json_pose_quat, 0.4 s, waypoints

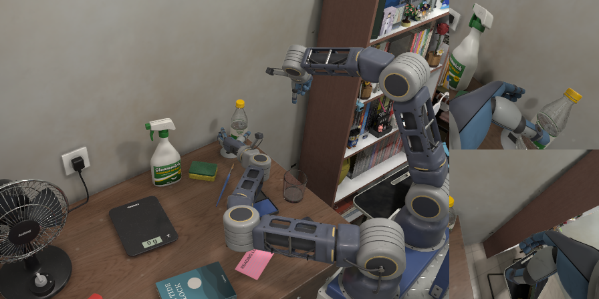R 714 -181 331, 1 1 -100, 30 -95 0, 44, tips 12 11 104, 20 68 105, 5 68 105, -8 34 55. L 885 -71 144, 57 -81 -12, -82 -57 2, 81, tips 13 7 104, 18 -86 105, 4 -87 105, -10 -86 102. Camera -73 1008 1263, 52 -56 -64, -72 -69 2
{"right": {"position": [0.714, -0.181, 0.331], "rotation": [0.002, -0.988, -0.153, -0.003], "gripper": 0.044, "thumb": [0.012, 0.011, 0.104], "index": [0.020, 0.068, 0.105], "middle": [0.005, 0.068, 0.105], "ring": [-0.008, 0.034, 0.055]}, "left": {"position": [0.885, -0.071, 0.144], "rotation": [0.312, 0.667, -0.340, 0.585], "gripper": 0.081, "thumb": [0.013, 0.007, 0.104], "index": [0.018, -0.086, 0.105], "middle": [0.004, -0.087, 0.105], "ring": [-0.010, -0.086, 0.102]}}

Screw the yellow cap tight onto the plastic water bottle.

{"done": true}
